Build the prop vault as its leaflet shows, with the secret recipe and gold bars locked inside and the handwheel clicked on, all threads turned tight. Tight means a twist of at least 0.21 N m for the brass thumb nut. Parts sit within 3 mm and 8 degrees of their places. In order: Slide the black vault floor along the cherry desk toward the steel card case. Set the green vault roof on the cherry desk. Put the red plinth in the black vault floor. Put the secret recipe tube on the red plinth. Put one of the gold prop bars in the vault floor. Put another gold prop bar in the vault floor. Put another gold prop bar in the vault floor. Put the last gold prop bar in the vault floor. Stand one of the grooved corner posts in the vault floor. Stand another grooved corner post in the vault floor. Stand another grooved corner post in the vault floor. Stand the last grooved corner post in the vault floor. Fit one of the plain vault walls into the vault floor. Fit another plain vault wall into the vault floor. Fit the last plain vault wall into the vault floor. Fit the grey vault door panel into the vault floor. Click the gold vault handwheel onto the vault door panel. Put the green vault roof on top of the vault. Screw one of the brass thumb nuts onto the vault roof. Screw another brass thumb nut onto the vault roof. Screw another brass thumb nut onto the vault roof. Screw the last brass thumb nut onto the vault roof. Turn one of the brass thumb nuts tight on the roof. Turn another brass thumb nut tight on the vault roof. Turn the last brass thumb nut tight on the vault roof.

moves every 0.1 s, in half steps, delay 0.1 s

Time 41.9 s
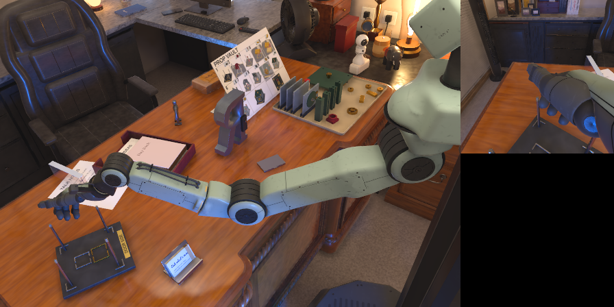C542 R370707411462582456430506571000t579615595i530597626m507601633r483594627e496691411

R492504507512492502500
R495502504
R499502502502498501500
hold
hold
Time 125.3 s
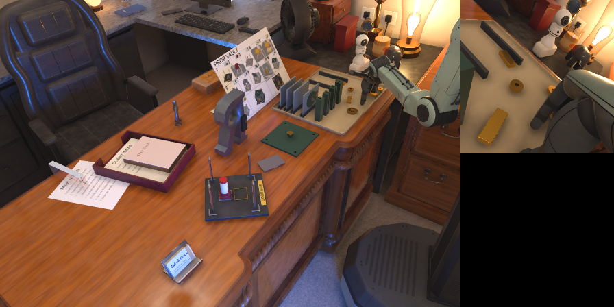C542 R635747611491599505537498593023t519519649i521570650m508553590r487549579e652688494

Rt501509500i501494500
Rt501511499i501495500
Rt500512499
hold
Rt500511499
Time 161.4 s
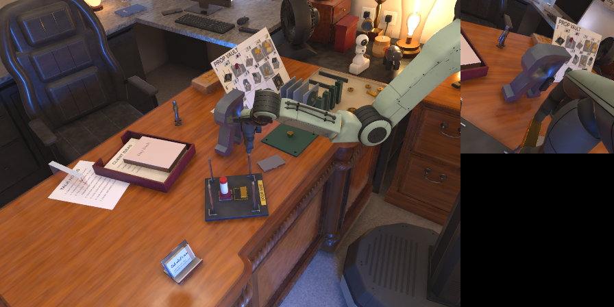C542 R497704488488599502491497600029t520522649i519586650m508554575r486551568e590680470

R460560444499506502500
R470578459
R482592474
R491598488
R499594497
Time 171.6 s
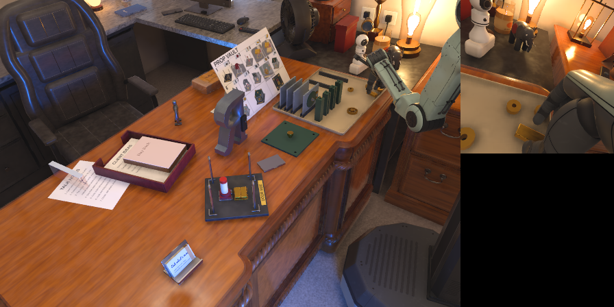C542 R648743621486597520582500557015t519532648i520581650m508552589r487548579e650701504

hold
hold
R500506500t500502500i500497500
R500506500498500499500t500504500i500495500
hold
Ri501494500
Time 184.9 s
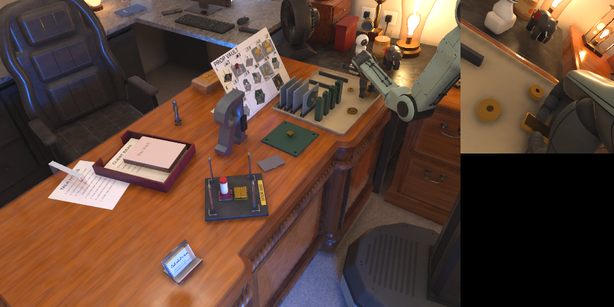C542 R643752622500600500575500566006t522537628i524573630m508553588r487548578e645698516

Ri501495498m500500496
Rt500505499m500500496r500500497
Ri501494498m500500496r500501497
R502498501t500506498i501493498m500500496r500501497
R502486501t500507497i501492497m500500496r500501497
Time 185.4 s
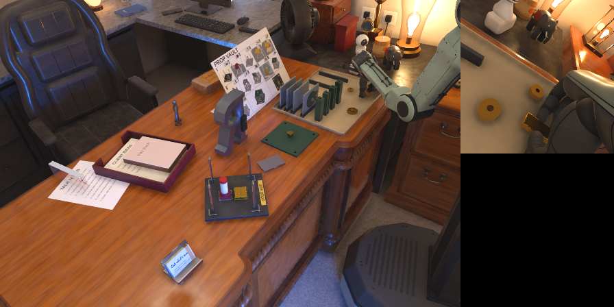C542 R643752622500600500575500566005t523538628i524572630m508552581r487549573e645698516

R500470500t500508497m500501497r500501497
R500450500t501509497i502491496m500501498
R500436500m500501498r500501498
R500418500
R500402500
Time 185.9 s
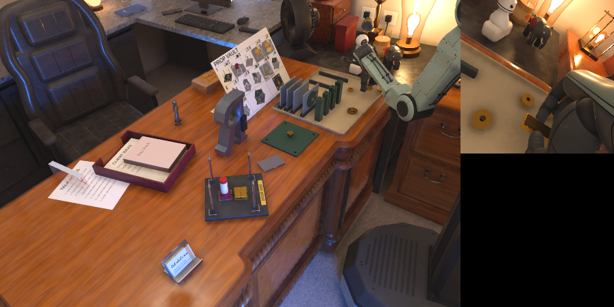C542 R643742622500600500575500566005t522538628i524572631m508553577r487550568e645697516

R497396501
R496400498
R488416496500498500500
R476436489502496501500
R458458482504494502500
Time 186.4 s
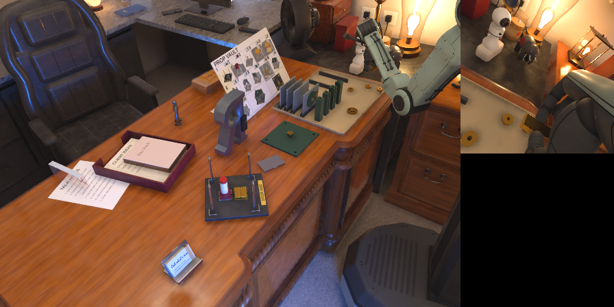C542 R642717621500600501574500567005t522538628i525572631m508553576r487551568e643695522

R441476475505492503500
R421490466507490504500
R407496461509488505500
R402500458509488505500
R402500458508488507500
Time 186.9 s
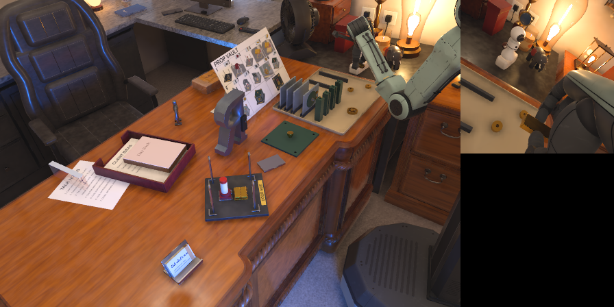C542 R623710614497600507569497573005t522538628i525572631m508553576r487551568e639696517

R404502459508486507500
R405502458508486507500
R404500455508486507500
R406500451507486508500
R405500449505486507500
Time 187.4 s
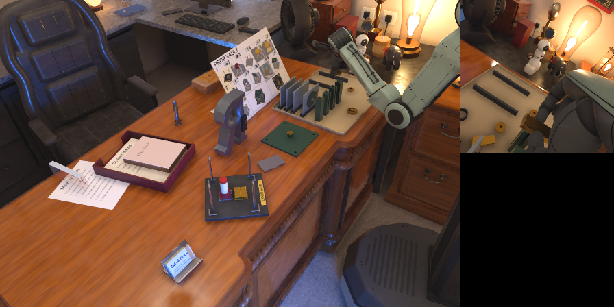C542 R596711603491598515559493580005t522538628i525572631m508553576r487551568e633698508

R408502448506488506500
R409502446504488505500
R411500443503486506500
R413498442503486506500
R415500438503486504500
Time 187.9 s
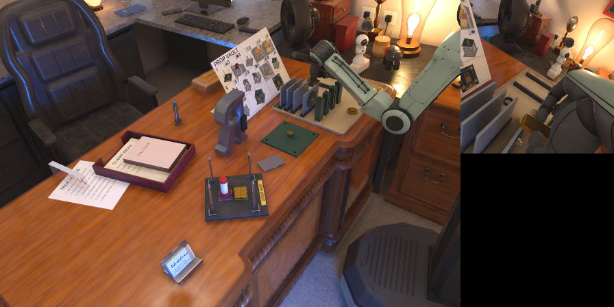C542 R570711589484597519550491586005t522538628i525572631m508553576r487551568e628698502

R417500435501486503500
R421500432501486503500
R422500430499486502500
R425500428499486502500
R427500424497486501500
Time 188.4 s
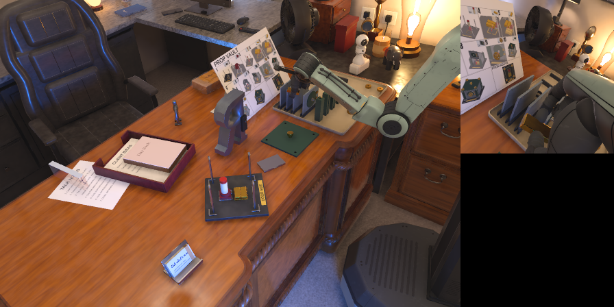C542 R547711571480596519539490592005t522538628i525572631m508553576r487551568e621697497

R431500422496486500500
R433498418496488498500
R436498416497488496500
R440498413496486495500t502508497i501490495m500501500r500501499
R445500412494486494500
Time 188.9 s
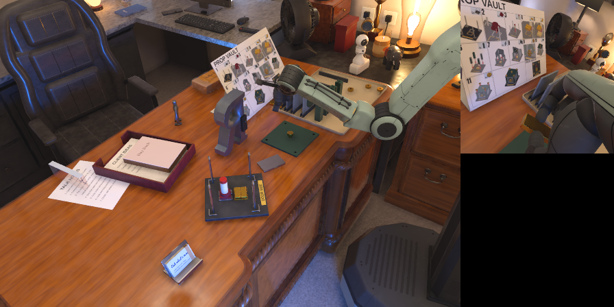C542 R528711549480597515527491596005t522538628i525572631m508553576r487551568e612694492

R449500409494488494500
R451498405495488493500
R454498405493488492500
R454498405493488492500
R454500405494488490500
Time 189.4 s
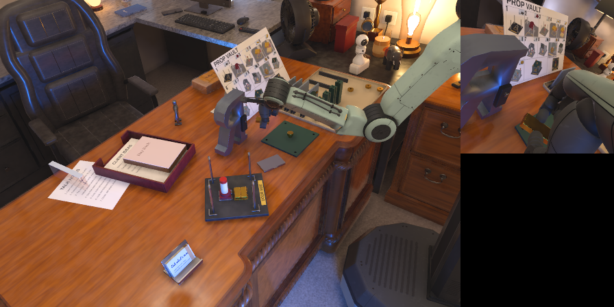C542 R513711524485599508515494599006t523538628i524572631m508554576r487552567e601689484

R454500405494488490500
R454498405494488490500
R456498406496488491500
R456498406496488491500
R456500408495488493500
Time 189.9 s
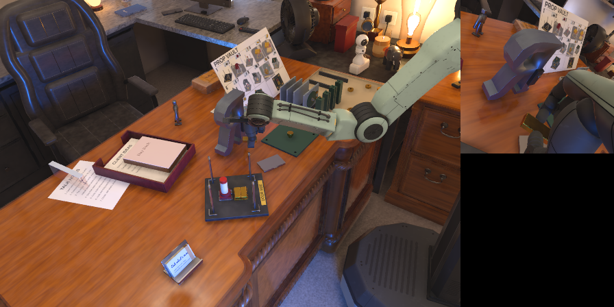C542 R501711497494600503504497600006t523538629i524572631m508554576r487552567e589680474

R462508423495490493500
R472522442497494494500
R482542461497496496500
R489560478
R496580491497498501500
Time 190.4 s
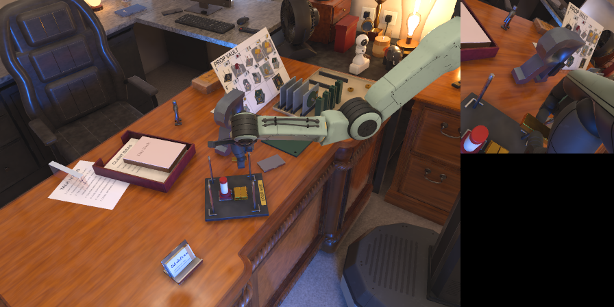C542 R492717478501600501497500600006t523538629i524572631m508554576r487552567e580669465

R499594497
R501594503
R502580501
R501558503
R499536502
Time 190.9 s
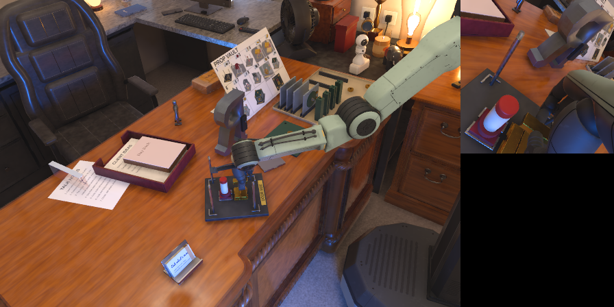C542 R491740477502600500496500600006t523538629i524572631m508554576r487552567e579668464

R499516502
R502504501
hold
hold
R499502497498496504500
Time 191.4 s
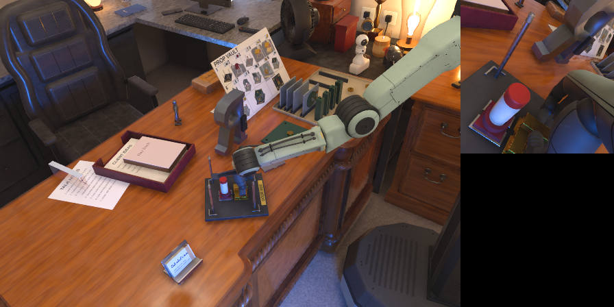C542 R491745477501600499496501600006t523538629i524572631m508554576r487552567e578667464

R498504495496494507500
R500506496497496505500
R501504498498498504500
hold
R500500500
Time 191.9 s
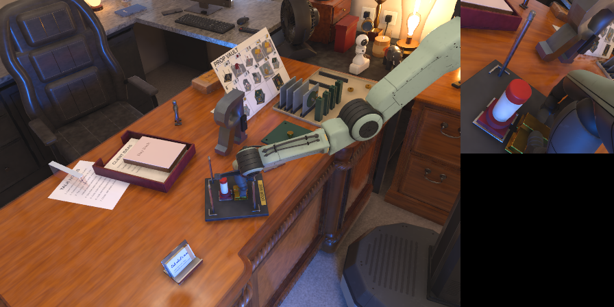C542 R491746476497600497493502600006t523538629i524572631m508554576r487552567e581671465

hold
hold
R500500500t500504499i501495498
Rt500499500i500499500
Ri500501500
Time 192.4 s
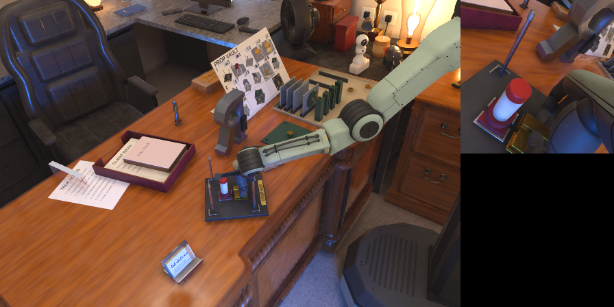C542 R491746476497600497493503600006t523537629i524572631m508554576r487552567e582671465

hold
Rt500499500i500501500
Ri500501500
Rt500495500i499505499m500500501r500500501
Rt500493501i499509499m500499506r500498506
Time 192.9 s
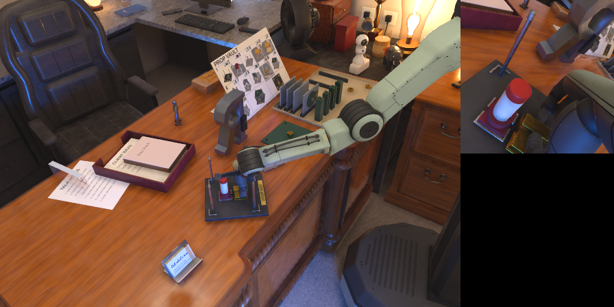C542 R491746476497600497493503600009t523535629i524574631m508554576r487552567e582671465

Rt500496500i499507500m500498509
Rt500500499i500503500m500498509r500499506
R500492500t499503499i500499500m500500507r500499506
R500478500m500500505r500499506
R500458500r500499505
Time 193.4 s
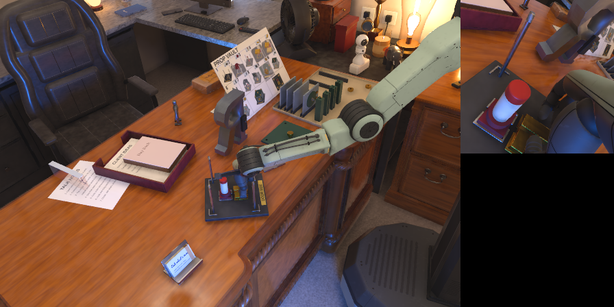C542 R491746476497600497492503600016t523531629i523581631m508552586r487550575e582671465

R500442500
R500424500
R500406500
R500402500
R498408499
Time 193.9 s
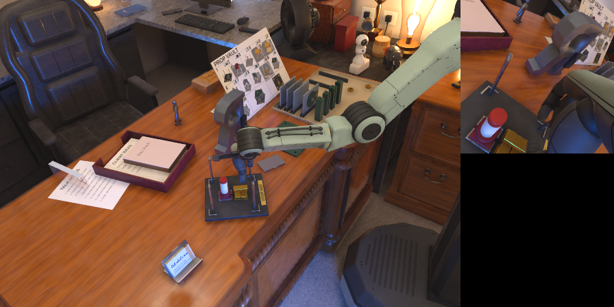C542 R491725476496600497493503600014t522533629i523580630m508552589r487549580e583673466

R498426499
R498450499
R500472500
R500488500
hold
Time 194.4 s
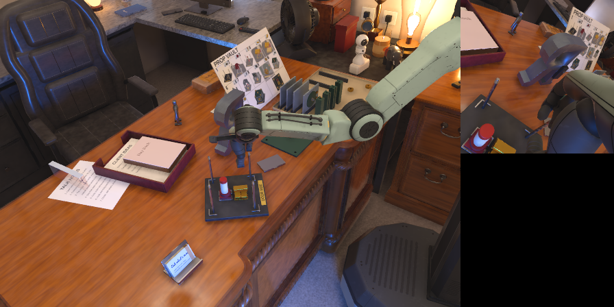C542 R491710476497600497493503600014t522533629i523580630m508552589r487549580e581671465

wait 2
Rt501497505i499505507
Rt501485516i497518517
Rt501473520i496534518
Rt498463513i498534510
Rt499470504i500525501
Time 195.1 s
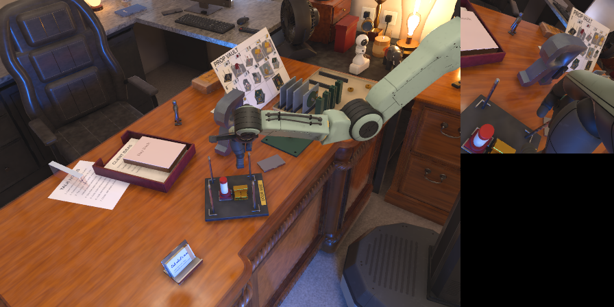C542 R491710476497600497493503600038t523518644i520600648m508552589r487549580e581671465

Rt497483499
Rt498492499
hold
R501500503500498500500i500499500
R510500515500496500500
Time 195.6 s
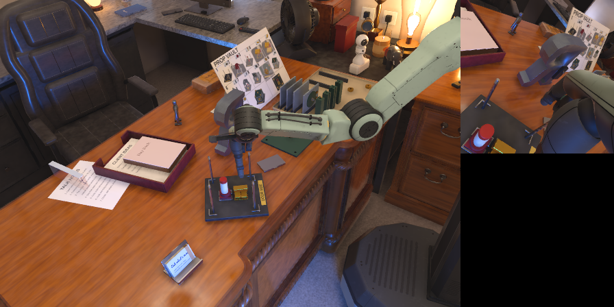C542 R491710476497600497493503600081t520488648i520625648m508552589r487549580e581671465

R521500529500492500500t500502501
R534502550501486498500i500499501
R544502569501480498500t500503501i500497501
R552502580500478500500
R556502585500476500500t500503501i500496501
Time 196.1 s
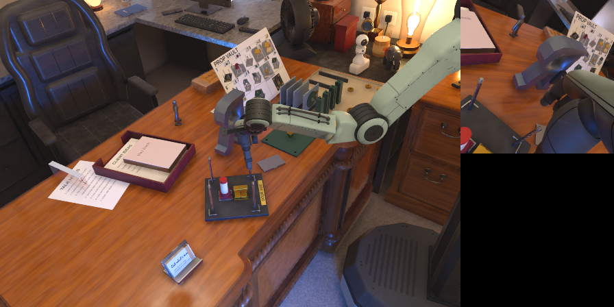C542 R498710486498600497482502598079t520489648i520623649m508552589r487549580e589680471

R557502588503474499500t500504501i500495501
R557502588503476499500t500508502i500491502m500500497r500500498
R557502588503476499500t500502500i500498500m500500501r500499500
R557502588503476499500t500502499i500499499r500500501
R559502589501476498500
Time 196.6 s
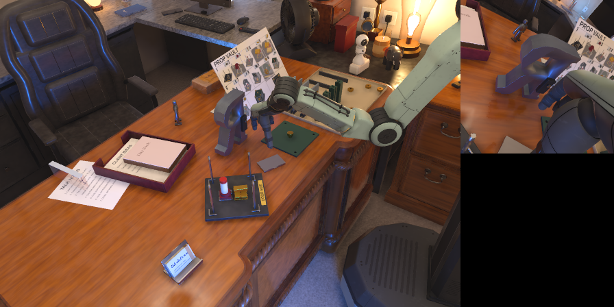C542 R514710510498600498459501591067t520496650i520614651m508552588r487548578e607692483

R558502590500476500500t500501499i500498500
R558502590502476501500t499500500
R557502588503476499500t500505501i500493501m500500498r500500499
R557500588503476499500t500502500i500499500m500501500
R557500588502476501500t500504500i500497500
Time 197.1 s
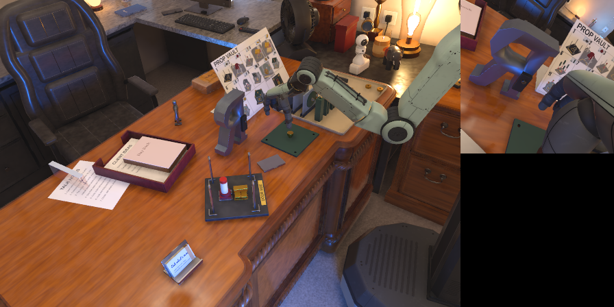C542 R530711534499600498438501579065t519497649i520612650m508552590r487549580e622698492

R559502589502476501500i500498499m500500501
R559502589502476501500t500503500r500500501
R557500588502476501500t500503500i500497500
R557500588502476501500t500503500i500497500
R557502588503476499500t500503499i500497500
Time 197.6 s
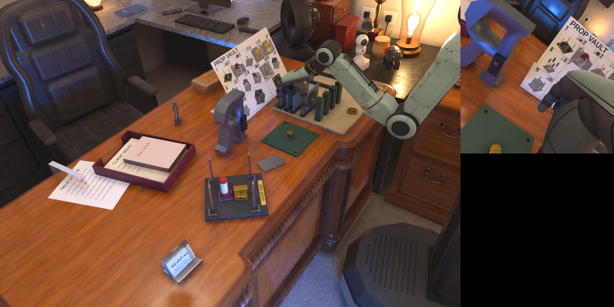C542 R546711558499600499422499562058t520503649i520608650m508552590r487549580e631700499

R557502588503476499500t500503500i500496500
R557502588500474500500t500504500
R559502589500474500500t500505500i500496500
R559500589502476501500
R557500588502476501500t500504500i500496500
